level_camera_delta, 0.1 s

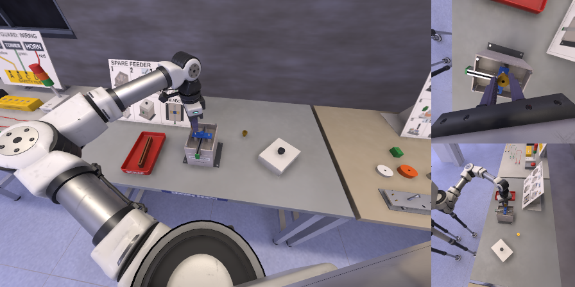R -82 418 454, 0 100 1, -35 -1 94, 25. Base. Camera 582, 0 75 66, 100 0 0

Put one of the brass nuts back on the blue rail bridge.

R500506500500500500494 B500500500
